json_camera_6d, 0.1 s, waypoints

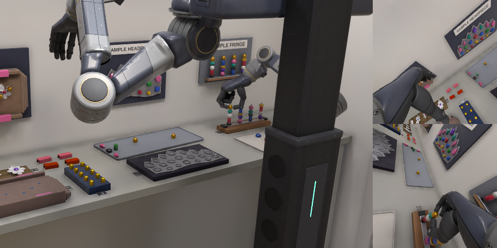R 159 -52 1902, -10 94 31, -99 -10 -1, 8, tips 17 29 107, 18 60 108, 7 43 74, -10 40 66, -21 39 59. L -299 -174 1392, -5 95 31, 57 28 -77, 96, tips 15 12 123, 21 -106 124, 4 -106 125, -13 -107 122, -28 -104 102. Base. Camera 1434, 6 -95 -31
{"right": {"position": [0.159, -0.052, 1.902], "rotation": [-0.023, 0.312, -0.950, -0.995, -0.104, -0.010], "gripper": 0.008, "thumb": [0.017, 0.029, 0.107], "index": [0.018, 0.060, 0.108], "middle": [0.007, 0.043, 0.074], "ring": [-0.010, 0.040, 0.066], "little": [-0.021, 0.039, 0.059]}, "left": {"position": [-0.299, -0.174, 1.392], "rotation": [0.823, -0.134, 0.552, 0.566, 0.284, -0.774], "gripper": 0.096, "thumb": [0.015, 0.012, 0.123], "index": [0.021, -0.106, 0.124], "middle": [0.004, -0.106, 0.125], "ring": [-0.013, -0.107, 0.122], "little": [-0.028, -0.104, 0.102]}, "base": [0.000, 0.000, 0.000]}

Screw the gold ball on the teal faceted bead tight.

{"right": {"position": [0.158, -0.052, 1.901], "rotation": [-0.238, 0.288, -0.928, -0.966, -0.173, 0.195], "gripper": 0.002, "thumb": [0.018, 0.034, 0.104], "index": [0.019, 0.055, 0.105], "middle": [0.007, 0.043, 0.071], "ring": [-0.010, 0.040, 0.063], "little": [-0.021, 0.039, 0.057]}, "left": {"position": [-0.300, -0.174, 1.392], "rotation": [0.823, -0.134, 0.552, 0.566, 0.284, -0.774], "gripper": 0.096, "thumb": [0.015, 0.012, 0.123], "index": [0.021, -0.106, 0.124], "middle": [0.004, -0.106, 0.125], "ring": [-0.013, -0.107, 0.122], "little": [-0.028, -0.104, 0.102]}, "base": [0.000, 0.000, 0.000]}
